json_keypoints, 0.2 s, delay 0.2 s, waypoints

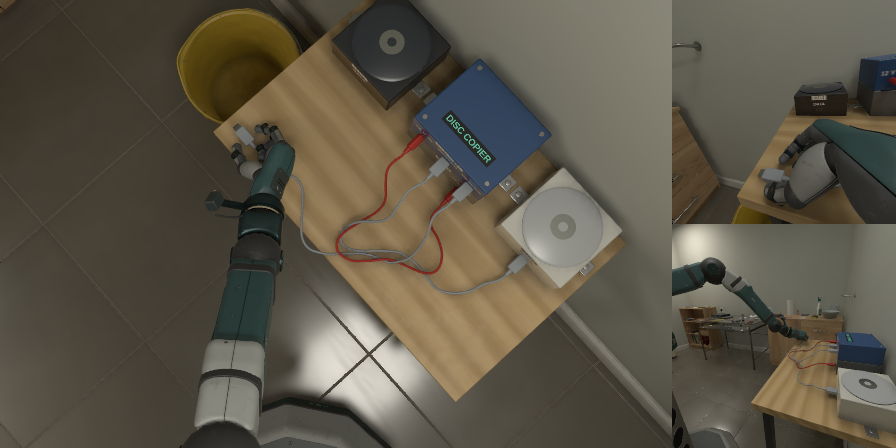R 200 -753 17, 60 -46 -65, -61 -79 0, 18, tips 15 23 124, 16 70 125, 7 43 74. Base. Camera 17 -516 1373, 1 -10 -100, -98 -20 1
{"arm": {"points": [127.2, -696.8, 95.1, 211.4, -737.4, 17.5, 188.1, -767.7, 17.4], "thumb": [15.0, 23.4, 124.3], "index": [15.5, 70.0, 125.1], "middle": [6.5, 43.2, 74.5]}, "base": [0.0, 0.0, 0.000]}

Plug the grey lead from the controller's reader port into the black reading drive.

{"arm": {"points": [128.2, -697.4, 90.4, 212.5, -738.1, 12.8, 188.9, -768.6, 12.8], "thumb": [15.1, 24.1, 124.4], "index": [15.5, 70.3, 125.1], "middle": [6.5, 43.2, 74.6]}, "base": [0.0, 0.0, -0.001]}
